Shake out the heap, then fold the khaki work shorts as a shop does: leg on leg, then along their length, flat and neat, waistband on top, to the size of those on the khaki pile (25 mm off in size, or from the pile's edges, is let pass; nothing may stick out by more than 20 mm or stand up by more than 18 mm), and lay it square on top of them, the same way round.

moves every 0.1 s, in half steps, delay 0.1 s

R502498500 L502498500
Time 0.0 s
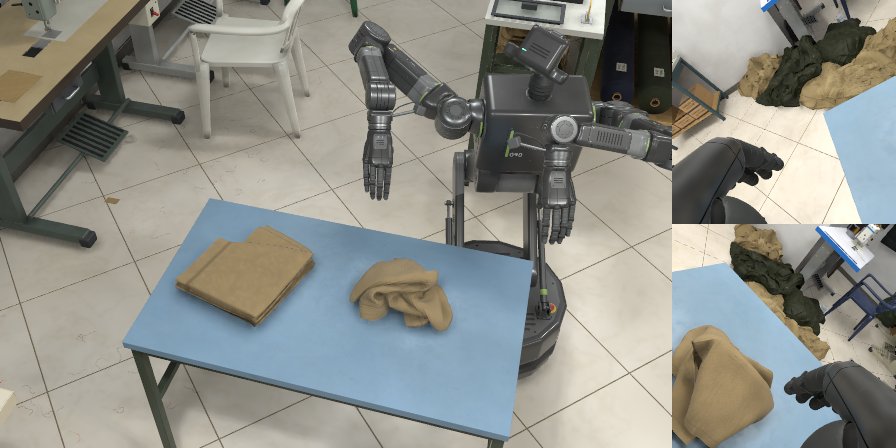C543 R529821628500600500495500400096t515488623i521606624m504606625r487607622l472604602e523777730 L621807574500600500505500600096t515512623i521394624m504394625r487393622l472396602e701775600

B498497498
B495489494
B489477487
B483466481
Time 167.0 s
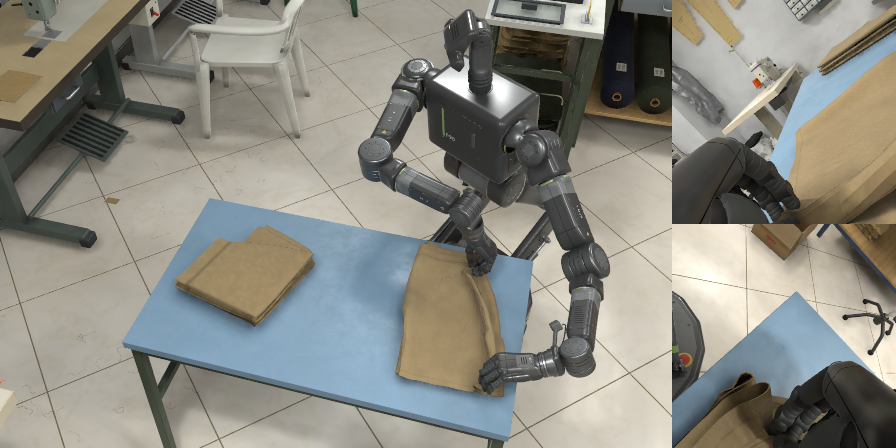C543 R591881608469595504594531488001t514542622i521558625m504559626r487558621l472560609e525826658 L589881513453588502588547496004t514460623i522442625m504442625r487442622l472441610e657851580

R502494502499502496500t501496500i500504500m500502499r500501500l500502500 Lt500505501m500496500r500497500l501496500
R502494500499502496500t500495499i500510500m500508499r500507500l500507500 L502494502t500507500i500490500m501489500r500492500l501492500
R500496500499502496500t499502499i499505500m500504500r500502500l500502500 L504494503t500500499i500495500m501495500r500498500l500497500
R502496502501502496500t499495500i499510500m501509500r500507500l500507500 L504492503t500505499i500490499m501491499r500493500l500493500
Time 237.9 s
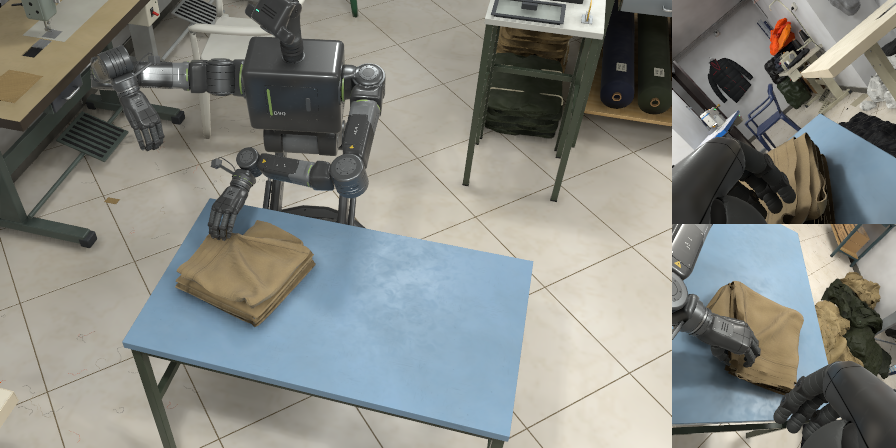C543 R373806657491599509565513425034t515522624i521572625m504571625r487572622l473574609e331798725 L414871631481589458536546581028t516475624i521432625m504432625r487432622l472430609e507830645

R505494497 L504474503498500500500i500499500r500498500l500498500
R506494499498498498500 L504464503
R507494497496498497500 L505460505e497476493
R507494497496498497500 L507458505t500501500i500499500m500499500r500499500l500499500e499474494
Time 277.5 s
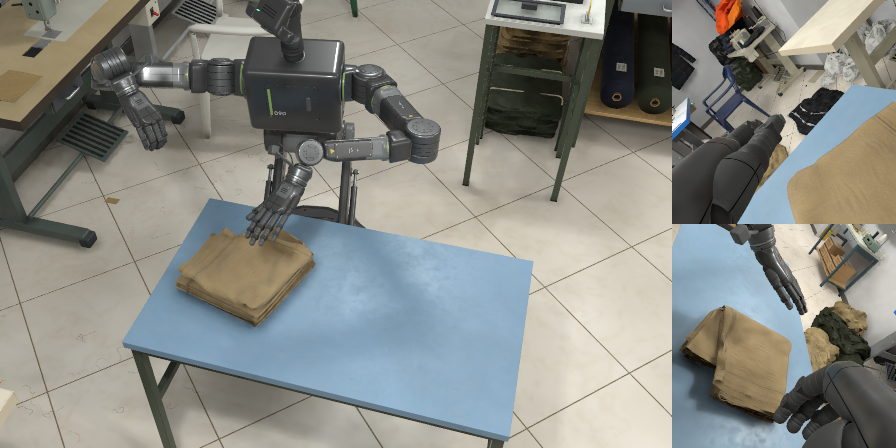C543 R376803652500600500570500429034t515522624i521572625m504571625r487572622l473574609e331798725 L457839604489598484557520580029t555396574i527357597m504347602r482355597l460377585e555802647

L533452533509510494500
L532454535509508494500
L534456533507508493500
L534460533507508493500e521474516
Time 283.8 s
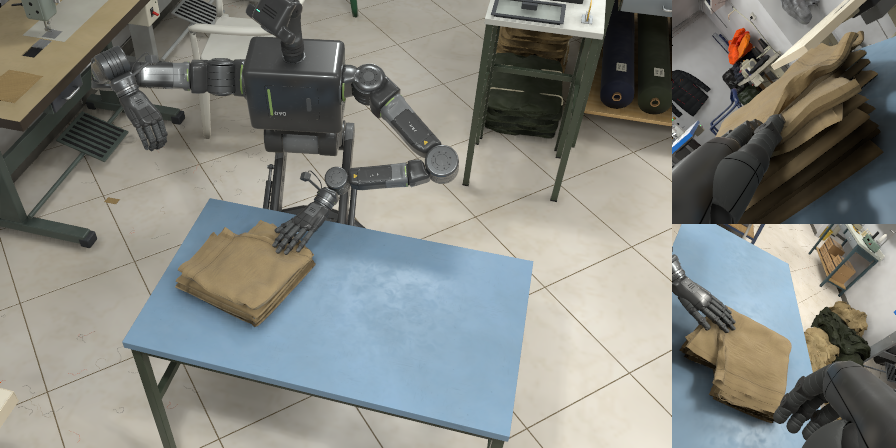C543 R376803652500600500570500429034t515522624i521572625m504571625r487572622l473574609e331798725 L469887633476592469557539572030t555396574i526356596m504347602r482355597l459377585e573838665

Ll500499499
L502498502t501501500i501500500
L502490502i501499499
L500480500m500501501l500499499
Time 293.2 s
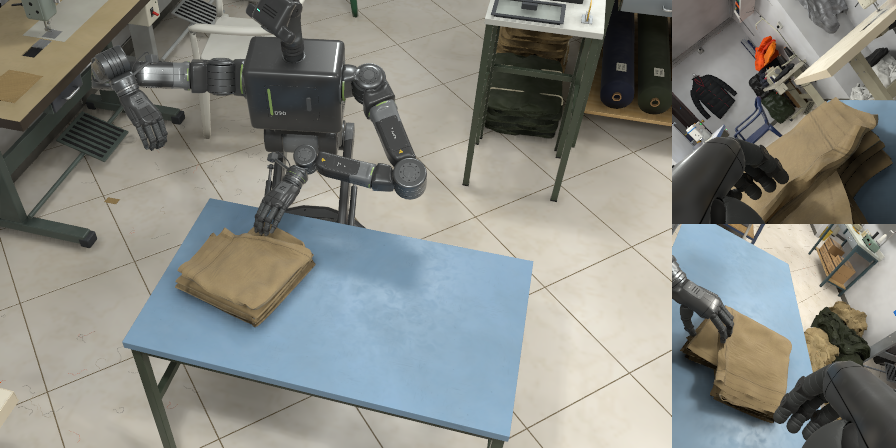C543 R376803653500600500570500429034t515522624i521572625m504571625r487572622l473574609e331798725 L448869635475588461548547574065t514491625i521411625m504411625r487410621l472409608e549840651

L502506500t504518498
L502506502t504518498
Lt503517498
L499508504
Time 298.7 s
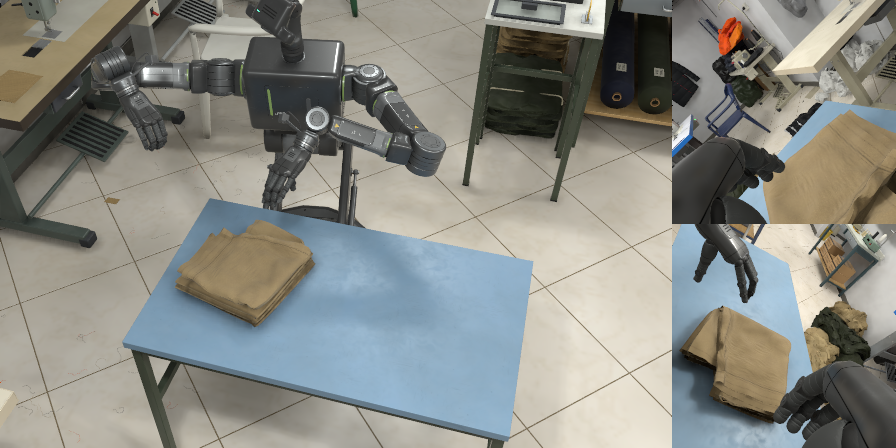C543 R376803652500600500570500429034t515522624i521572625m504571625r487572622l473574609e331798725 L460836634484597479560526576096t515510624i521397625m504396625r487396622l472397603e559814649

L535456486510508490500e524462513
L533458488510508490500e521466510
L533462488510506492500e516470511
L531466486510506492500
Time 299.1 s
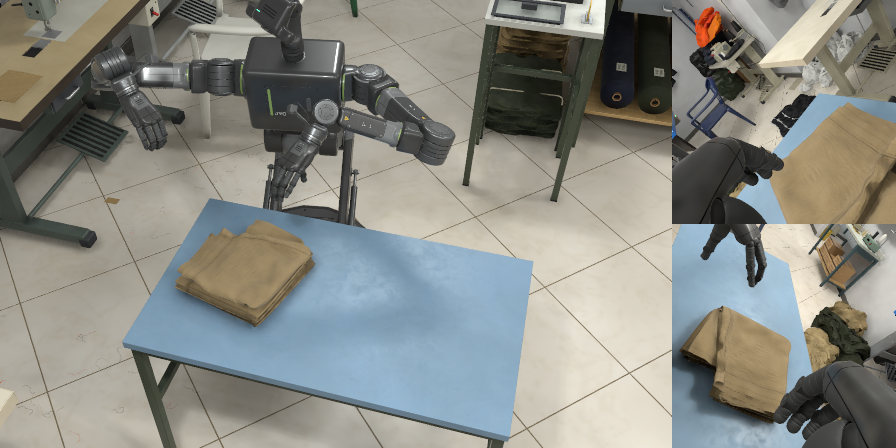C543 R376803652500600500570500429034t515522624i521572625m504571625r487572622l473574609e331798725 L467827631490599487565516574096t515512623i521394624m504393625r487393622l472396602e564807651

L531464486507506493500
L529470485507506493500
L527472487507506493500
L525474486507504493500
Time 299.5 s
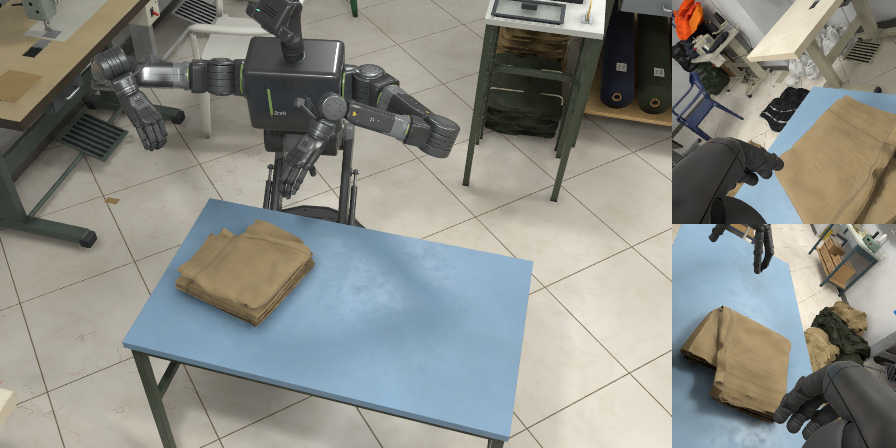C543 R376803652500600500570500429034t515522624i521572625m504571625r487572622l473574609e331798725 L472821629495600494569508572096t515512623i521394624m504393625r487393622l472396602e566803653

L525476488507504493500
L522478490505504495500
L515484495505504497500
L509492498
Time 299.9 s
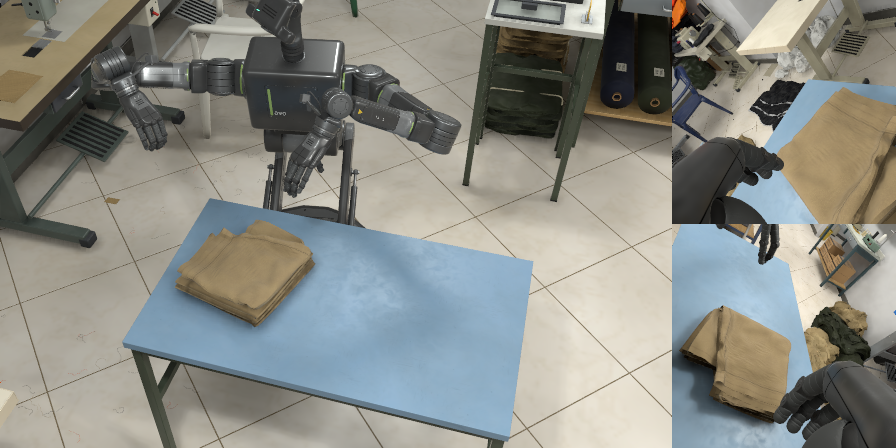C543 R376803652500600500570500429034t515522624i521572625m504571625r487572622l473574609e331798725 L477816626499600499572502570096t515512623i521394624m504393625r487393622l472396602e567800654

hold
hold
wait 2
L491502502498498502500t500499500r500501500
L479504504495498503500t500498501i500502501m500502500r500503500l500501501
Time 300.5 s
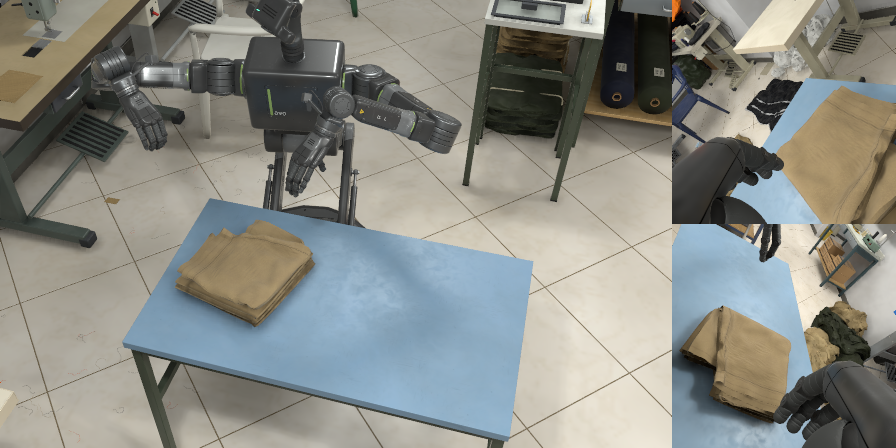C543 R376803652500600500570500429034t515522624i521572625m504571625r487572622l473574609e331798725 L478816626500600500572500569096t515512623i521394624m504393625r487393622l472396602e567800654

L469506504495498503500
L464508505495498505500t500498501i500502501m500503500r500502500l500502501
L462510505495498505500i500502501m500503500r500502500
L460510507495498505500t500497501i500503501r500503500
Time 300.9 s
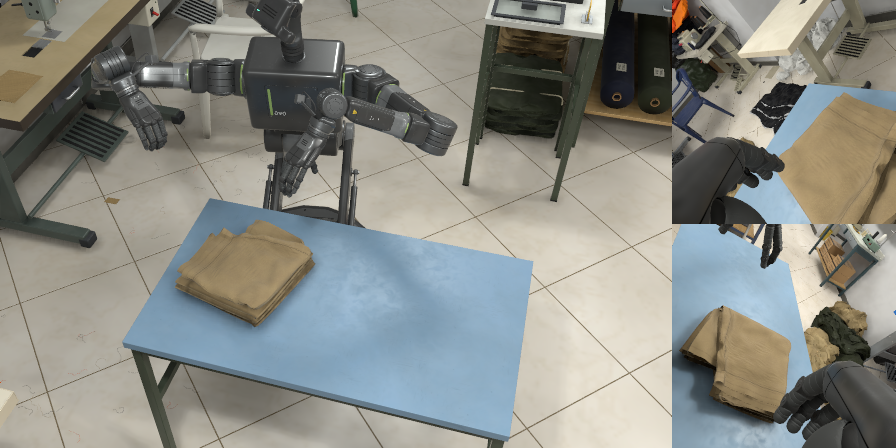C543 R376803652500600500570500429034t515522624i521572625m504571625r487572622l473574609e331798725 L472817626497600497571504570096t515510624i521396625m504395625r487396622l472397603e563800652

L458510506493498507500t500494501i500501500m500501500l500501501
L454512506493498507500t500485503i500506502m500503501r500503500l500502501
L452514505493496507500t500498500i500502500m500504500l500501500
L448516504493496507500t500500499m500505500r500504500l500501501e463502483
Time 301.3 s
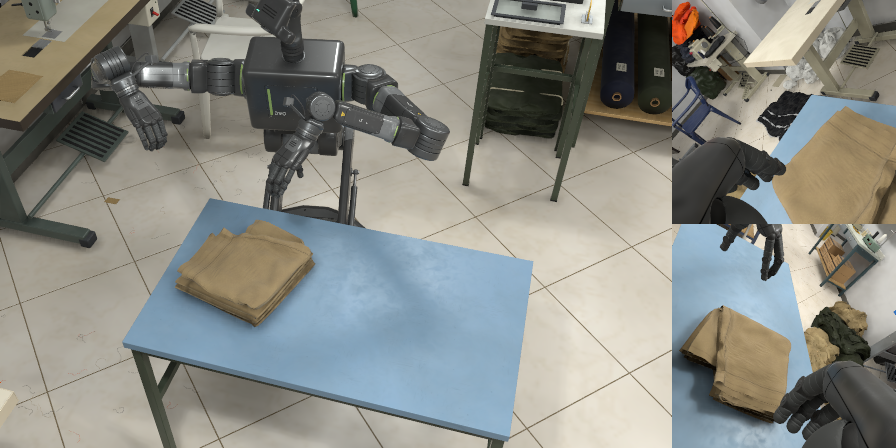C543 R376803652500600500570500429034t515522624i521572625m504571625r487572622l473574609e331798725 L463820627494600493570510571089t515503625i521401626m504398625r487399622l472399604e558802649

L446518504493496507500i500500498l500499500
L444518504492496509500t500496500i500501500r500504500l500502502
L444520504492496509500t500478501i500511501m500506500l500505502
L442522503490496508500t500497500i500503500m500505500r500504500l500501501
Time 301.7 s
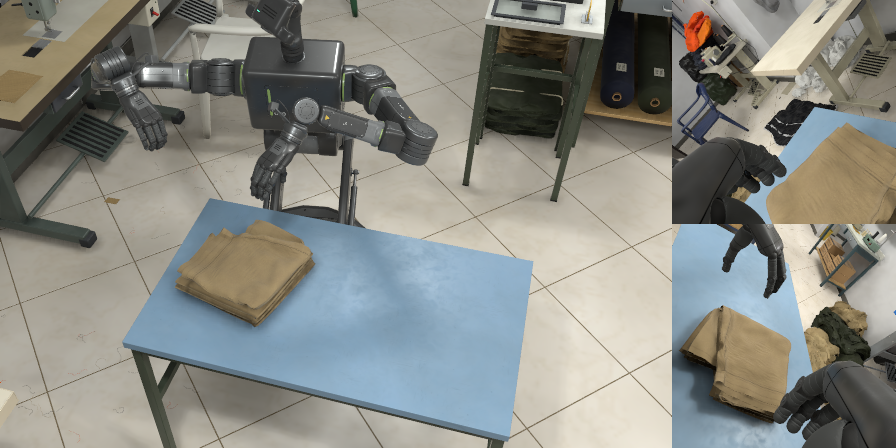C543 R376803652500600500570500429034t515522624i521572625m504571625r487572622l473574609e331798725 L452823627489599488567516572085t515502625i521403625m504403625r487403621l472400604e550803645

L442524503490496508500i500502499l500500501
L440524503490496508500t500507499i500500499m500503500r500505500l500503502
L440526503490496508500i500499500m500501500r500503500l500506503
L438526503490496508500t500488500i500505501m500504500r500503500l500506502e447518490
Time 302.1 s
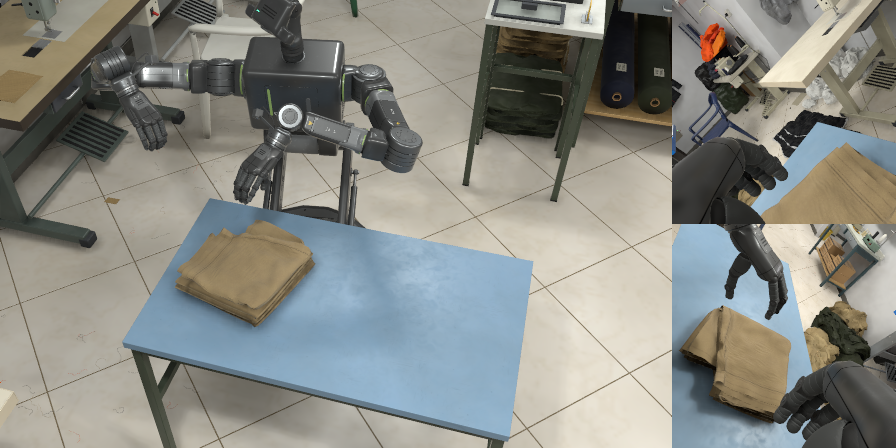C543 R376803652500600500570500429034t515522624i521572625m504571625r487572622l473574609e331798725 L439828627484597482564524573075t515497625i521407625m504408625r487407621l472403606e539806642

L438526503490496508500t500501500i500501500m499500500l500502501e445518492
L437526500492496509500t500489500i500508500m500504500l500501500e442520495
L433528500492496509500t500505499i500498499m500501500e438522496
L429528499493498507500t500498500i500500499m500502500
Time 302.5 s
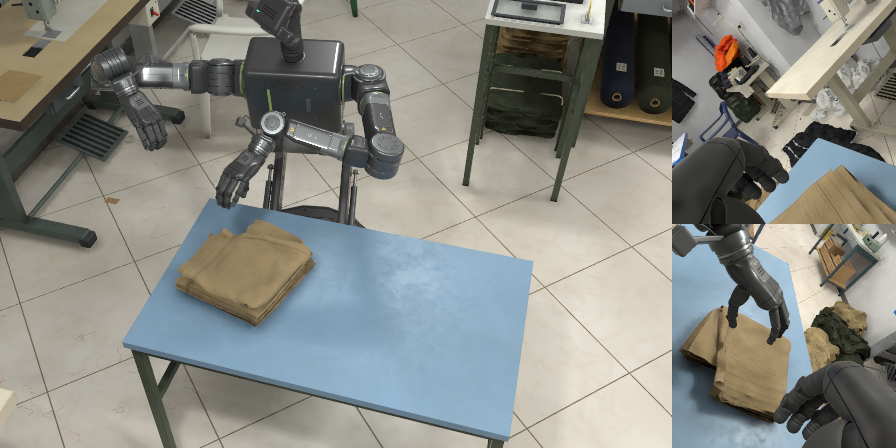C543 R376803652500600500570500429034t515522624i521572625m504571625r487572622l473574609e331798724 L426834627480595475561532573067t515493625i521411626m504410625r487410621l472409609e528810641

L427532496491498506500t500506500i500498500m500499500
L428528495491496506500
L431530497493496507500
L438532496493496507500t500502499e439522511
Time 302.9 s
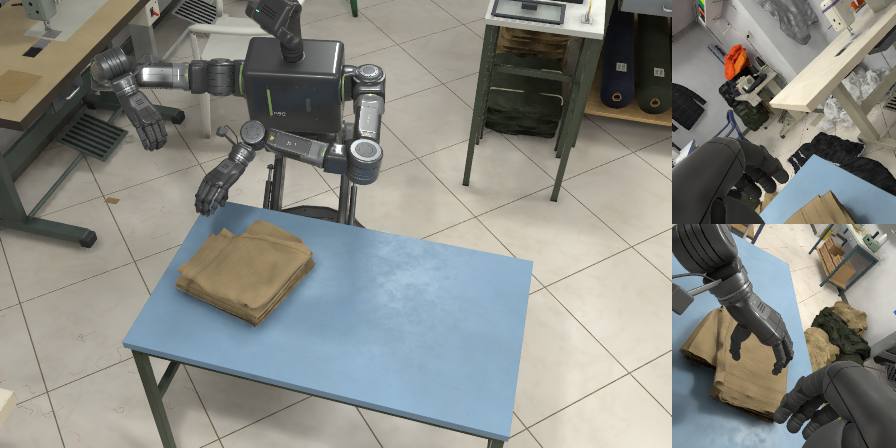C543 R376803652500600500570500429034t515522624i521572625m504571625r487572622l473574609e331798724 L411840626476592470558538572069t515494625i521411626m504411625r487410621l472409608e515815641

L448534496493496507500e449522511
L458534498493496507500e459524513
L471534501493496505500e470528511
L482536501493498505500e480528510
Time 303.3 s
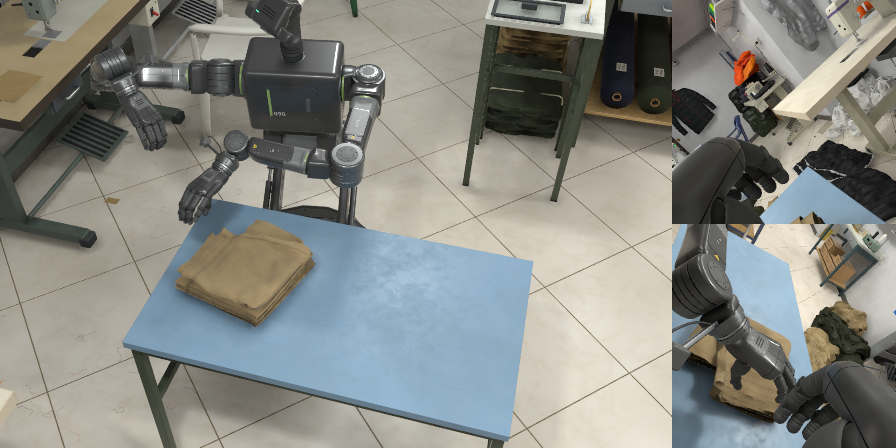C543 R376803652500600500570500429034t515522624i521572625m504571625r487572622l473574609e331798724 L400847625474590465554544572070t515496624i521411626m504411625r487410621l472409608e504820643

L491540502e488528508
L498544502e495526507
L499546504e495528507
L500546502e497528507
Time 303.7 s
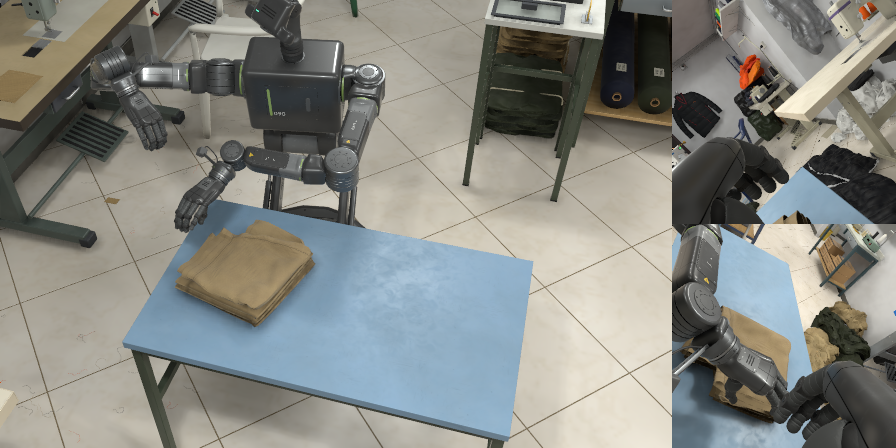C543 R376803652500600500570500429034t515522624i521572625m504571625r487572622l473574609e331798724 L397856624472588462553547571071t515496624i521411626m504411625r487410621l472409608e502825645

L502540502
L504538503e500536512
L506534501e501546514
L506528501
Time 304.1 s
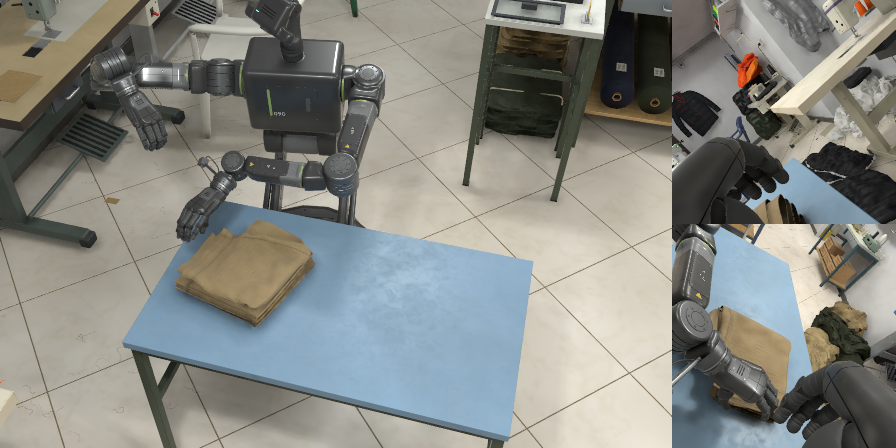C543 R376803652500600500570500429034t515522624i521572625m504571625r487572622l473574609e331798724 L396865625472588462553547571071t515496624i521411626m504411625r487410621l472409608e502831646

L504518501
hold
L502498500
hold
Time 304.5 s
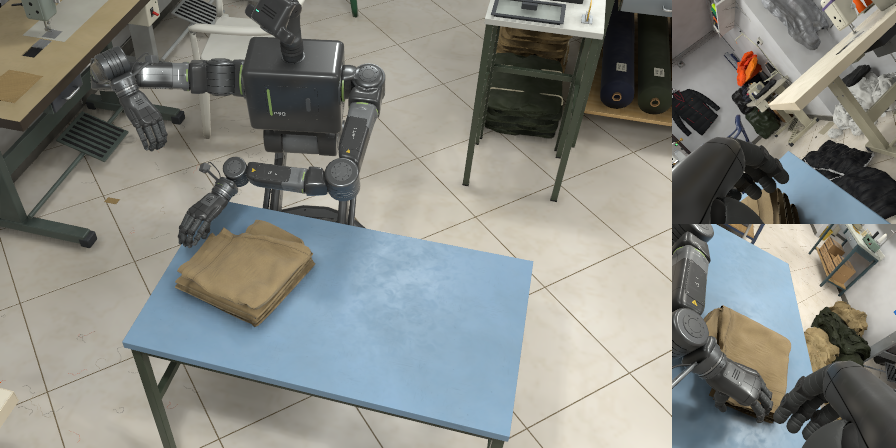C543 R376803652500600500570500429034t515522624i521572625m504571625r487572622l473574609e331798724 L397869625472588462553547571071t515496624i521411626m504411625r487410621l472409608e503836648

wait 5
L504496501
L506496499
L508498500
L508498500
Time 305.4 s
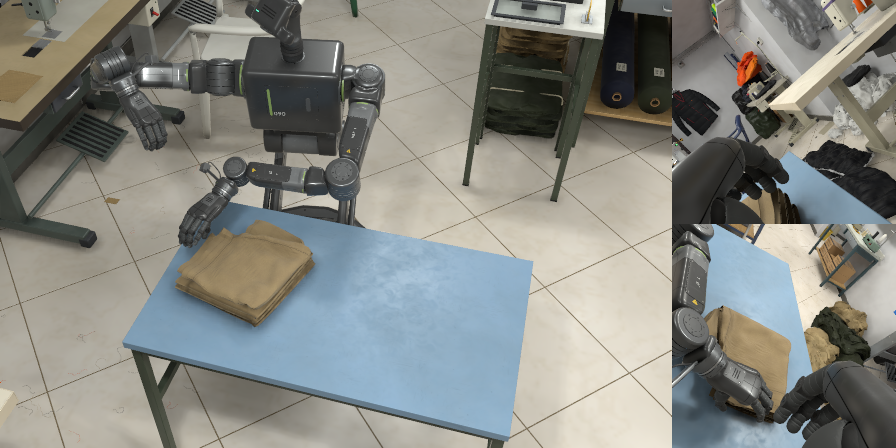C543 R376803652500600500570500429034t515522624i521572625m504571625r487572622l473574609e331798724 L397869624472588462553547571071t515496624i521411626m504411625r487410621l472409608e503836648

L510498500
L511496498
L511498498
L510498500
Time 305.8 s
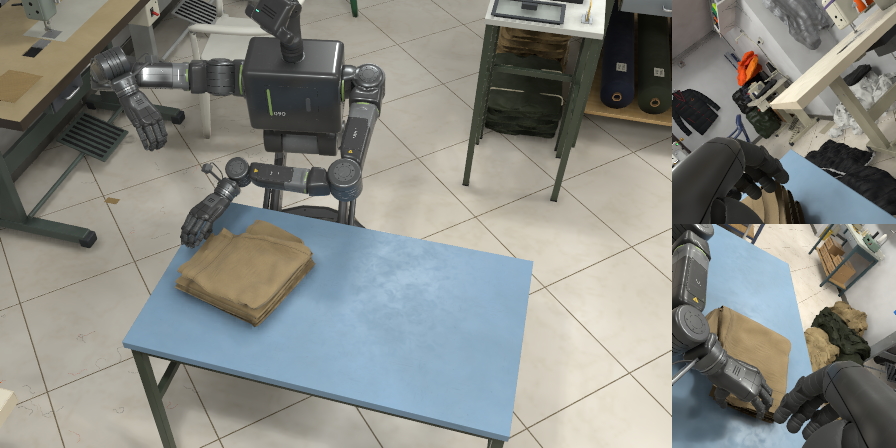C543 R376803652500600500570500429034t515522624i521572625m504571625r487572622l473574609e331798724 L399869624472588462553547571071t515496624i521411626m504411625r487410621l472409608e505836647

L512498500
L513498498
L511498498
L508496500
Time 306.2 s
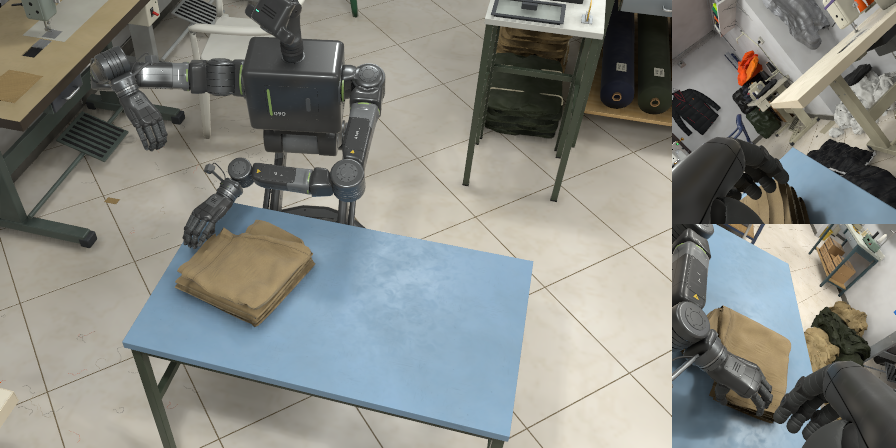C543 R376803652500600500570500429034t515522624i521572625m504571625r487572622l473574609e331798724 L401869623472588462553547571071t515496624i521411626m504411625r487410621l472409608e507836647

L508496501
L506498499
L506498499
L504498501
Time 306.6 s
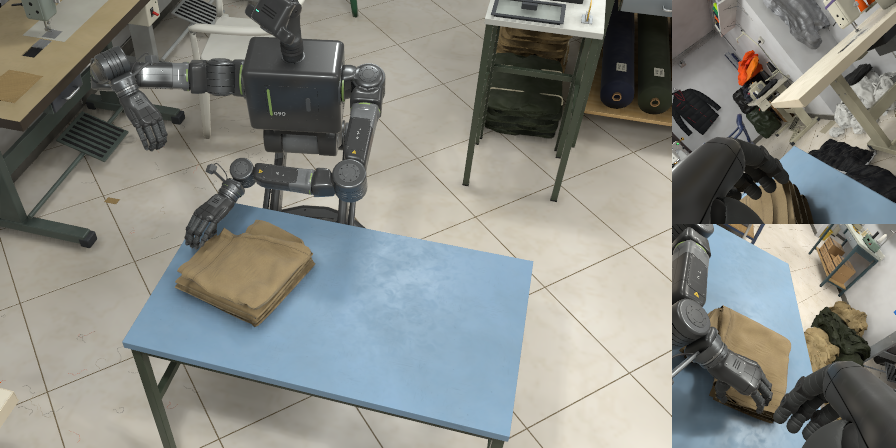C543 R376803652500600500570500429034t515522624i521572625m504571625r487572622l473574609e331798724 L402869623472588462553547571070t515496624i521411626m504411625r487410621l472409608e508836647

hold
hold
L489496504t500499501
L478494508
